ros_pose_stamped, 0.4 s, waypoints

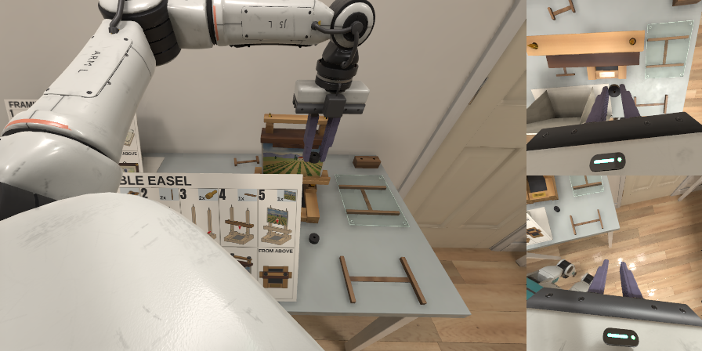R 347 -236 324, 32 14 -94, 39 -92 0, 28. L 497 264 245, -1 4 -100, 74 -67 -3, 27. Base. Head 46 43. Camera 128 59 556, 51 52 -68, 72 -70 0
right_pose: {position: {x: 0.3474, y: -0.2363, z: 0.3235}, orientation: {x: -0.965, y: -0.196, z: -0.172, w: 0.036}}
right_gripper: {position: 0.0275}
left_pose: {position: {x: 0.4969, y: 0.2643, z: 0.2447}, orientation: {x: -0.913, y: -0.407, z: -0.004, w: 0.019}}
left_gripper: {position: 0.0268}
base: {forward: 0.0000, left: 0.0000, turn_left: 0.000}
head: {pan: 0.798, tilt: 0.751}

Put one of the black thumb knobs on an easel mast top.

right_pose: {position: {x: 0.3473, y: -0.2363, z: 0.3236}, orientation: {x: -0.965, y: -0.196, z: -0.172, w: 0.036}}
left_pose: {position: {x: 0.4892, y: 0.3516, z: 0.3182}, orientation: {x: -0.844, y: -0.537, z: -0.006, w: 0.005}}
left_gripper: {position: 0.0000}
head: {pan: 0.795, tilt: 0.752}
